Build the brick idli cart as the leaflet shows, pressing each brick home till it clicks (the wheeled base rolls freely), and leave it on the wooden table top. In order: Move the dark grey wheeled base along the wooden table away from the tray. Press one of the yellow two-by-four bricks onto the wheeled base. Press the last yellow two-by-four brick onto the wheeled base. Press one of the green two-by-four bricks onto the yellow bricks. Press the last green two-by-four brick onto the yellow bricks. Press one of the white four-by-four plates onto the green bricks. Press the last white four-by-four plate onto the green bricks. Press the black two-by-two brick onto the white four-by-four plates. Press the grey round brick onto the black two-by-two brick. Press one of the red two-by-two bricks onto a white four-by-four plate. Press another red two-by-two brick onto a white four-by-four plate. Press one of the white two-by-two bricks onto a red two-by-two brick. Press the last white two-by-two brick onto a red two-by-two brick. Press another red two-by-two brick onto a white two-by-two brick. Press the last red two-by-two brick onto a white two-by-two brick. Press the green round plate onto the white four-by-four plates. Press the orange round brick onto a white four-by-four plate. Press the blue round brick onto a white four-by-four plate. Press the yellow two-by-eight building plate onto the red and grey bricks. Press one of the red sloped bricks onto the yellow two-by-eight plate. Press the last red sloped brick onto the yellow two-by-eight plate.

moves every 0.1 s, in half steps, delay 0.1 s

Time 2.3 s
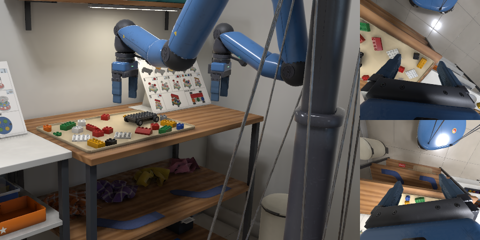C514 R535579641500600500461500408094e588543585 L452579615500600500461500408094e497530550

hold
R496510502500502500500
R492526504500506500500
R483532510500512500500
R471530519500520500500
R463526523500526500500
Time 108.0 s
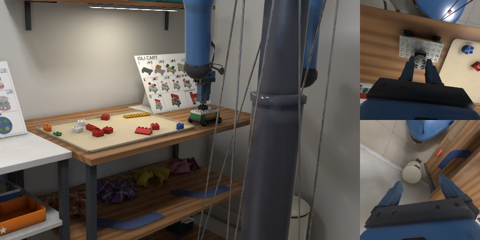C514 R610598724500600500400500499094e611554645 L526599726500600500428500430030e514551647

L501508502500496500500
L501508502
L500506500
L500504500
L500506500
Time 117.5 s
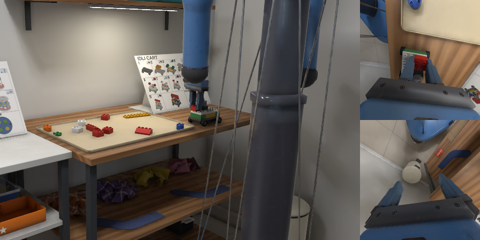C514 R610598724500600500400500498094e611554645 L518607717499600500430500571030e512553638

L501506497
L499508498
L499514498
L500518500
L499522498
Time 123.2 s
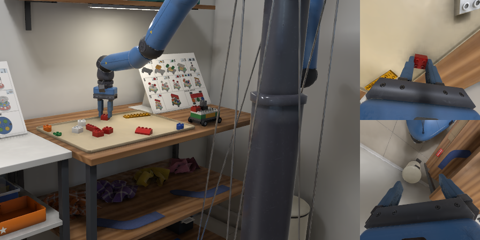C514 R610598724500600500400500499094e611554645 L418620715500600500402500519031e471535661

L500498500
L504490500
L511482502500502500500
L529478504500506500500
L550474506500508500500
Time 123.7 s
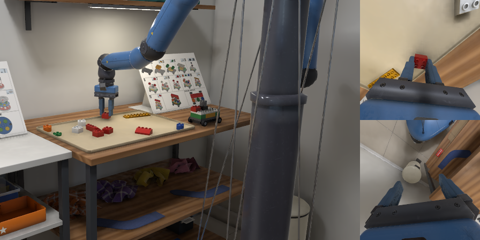C514 R610598724500600500400500499094e611554645 L420617716500600500402500521030e472537660

L573470510500510500500
L588466515500512500500
L603462517499514498500
L615460519499516498500
L621456519500518500500
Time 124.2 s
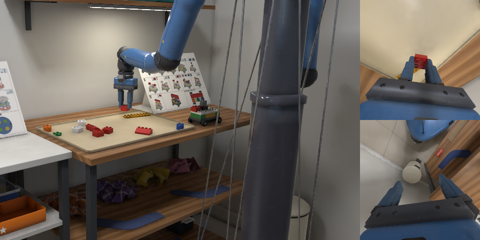C514 R610598724500600500400500499094e611554645 L443608719499600500405500532030e486545654

L621450519499518498500
L622446521499518498500
L622446521499518498500
L622450521499518498500
L622456521499518498500
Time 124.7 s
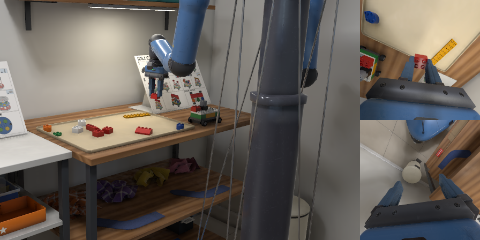C514 R610598724500600500400500499094e611554645 L476594725499600500412499547030e500549650

L622464521499518498500
L622474521499518498500
L622482521499518498500
L620490522500516500500
L615502519500516500500
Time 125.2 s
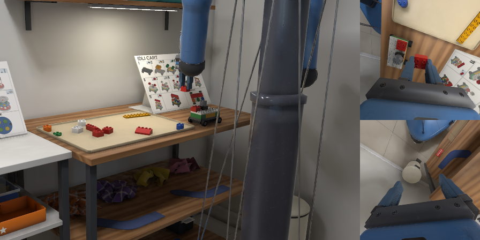C514 R610598724500600500400500498094e611554645 L509586730499600500421500561030e509549653

L604512519501516497500
L586526516501512497500
L565538511499508498500
L542546507500506500500
L526550505502504499500
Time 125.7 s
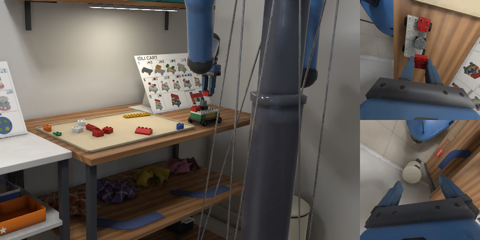C514 R610598724500600500400500498094e611554645 L533593734500600499429500570030e517547657

L511544502
L502536499
L499524498
L500516500
hold
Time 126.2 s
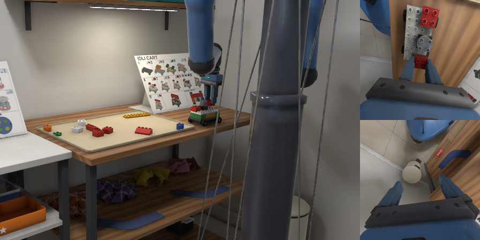C514 R610598724500600500400500499094e611554645 L535603734500600500429500571030e518547656

hold
hold
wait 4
L500506500
L500512500500502500500
L500512500
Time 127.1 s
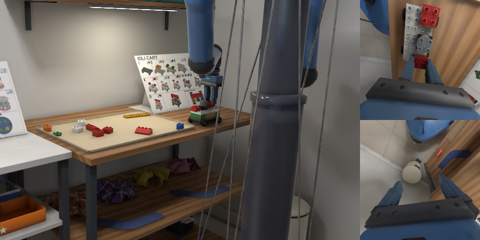C514 R610598724500600500400500499094e611554645 L535604734500600500429500571030e518547656

L500506500
L500502500
L501502497
hold
L503504497
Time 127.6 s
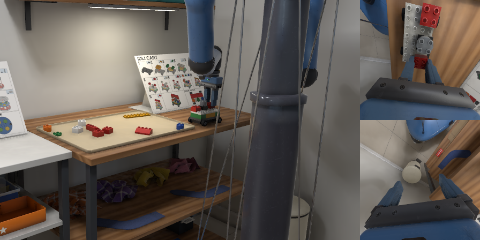C514 R610598724500600500400500498094e611554645 L535605734500600500430500571030e518547656

L501506497
L499508498
L499514498
L499520498
L499522498
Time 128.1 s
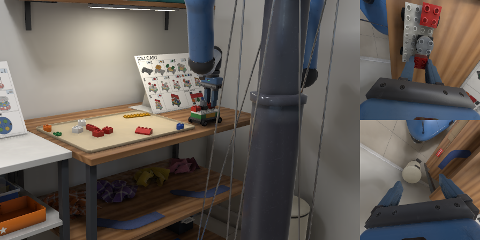C514 R610598723500600500400500499094e611554645 L535606735500600501430499571030e518547656

L499524498
hold
L496524495
hold
hold
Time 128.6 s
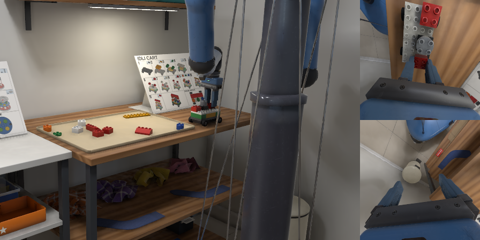C514 R610598723500600500400500499094e611554645 L535606735500600500430500571030e518547657

hold
L497514497
L496504495498500501510
L497502497498500501509
hold
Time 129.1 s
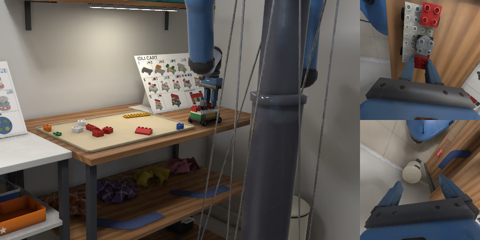C514 R610598724500600500400500498094e611554645 L535606734500600500430500571030e518547656

hold
L500498500
hold
L500498500
L500490500
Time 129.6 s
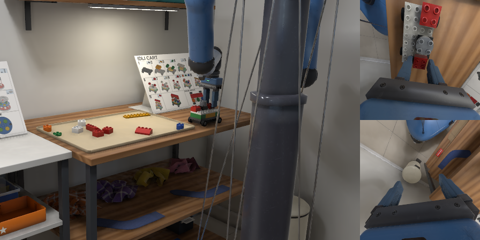C514 R610598724500600500400500499094e611554645 L535606734499600500430500571039e518547657

L499478498
L492462497500496500500
L483450494500490500500
L465448488500480500500
L447452480500470500500
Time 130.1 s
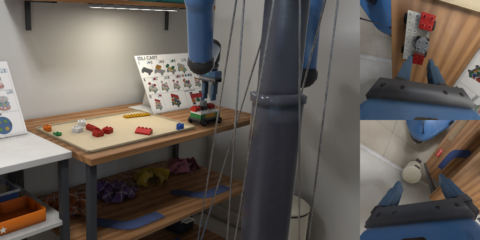C514 R610598724500600500400500499094e611554645 L532597733500600500426500567039e517548656

L425460473500460500500
L410470468500452500509
L397484463500444500500
L390496459500440500500
L385504459498438501500
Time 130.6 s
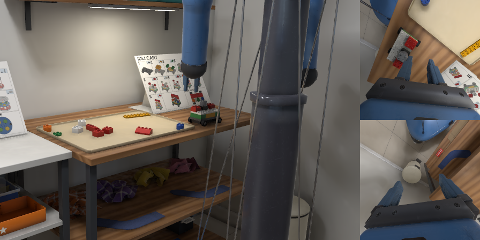C514 R610598724500600500400500498094e611554645 L508589725500600500404500529039e511551649

L385510459498438501500
L386516461500438500500
L386522461501438502500
L383526460499438503500
L385532459498438501500
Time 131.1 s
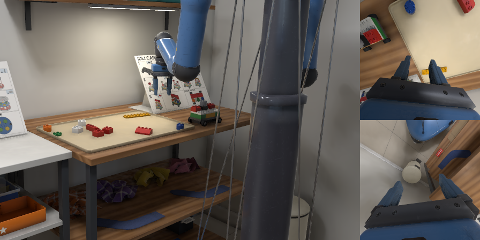C514 R610598724500600500400500499094e611554645 L477593714500600500405500470048e504552641

L386538461501438502500
L383542460501438502500
L383544460499438503500
L384544462499438503500
L384542462501438502500
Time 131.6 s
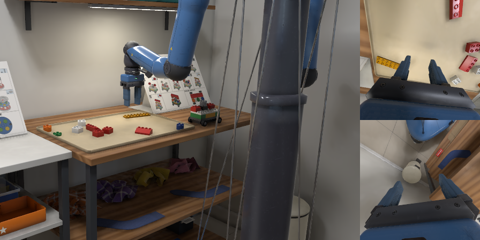C514 R610598724500600500400500499094e611554645 L445604703500600500437500422048e496552640

L383538460501438502500
L383530460501438502500
L386524461501438502500
L394518464498442501500
L407512470498450501500
